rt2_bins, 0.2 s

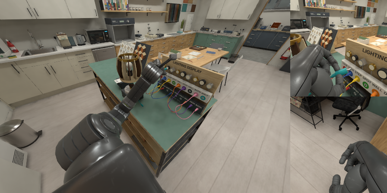R 563 -397 127, 42 31 -85, 33 -93 -17, 15, tips 17 26 106, 17 68 108, 6 43 74, -10 40 66, -22 39 60. L 478 440 350, 75 6 -65, -26 -89 -38, 1, tips 17 -34 106, 19 -56 108, 6 -45 62, -10 -44 56, -22 -42 51. Base. Head 52 40. Camera 44 68 614, 47 60 -65, 79 -61 0

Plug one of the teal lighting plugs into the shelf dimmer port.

0 128 128 128 128 128 128 215 128 128 128 128 128 128 128 128 128 128 128 128 128 128 128 138 105 103 114 141 139 254 128 126 126 128 130 126 128 128 128 128 129 129 128 128 128 128 128 128 128 128
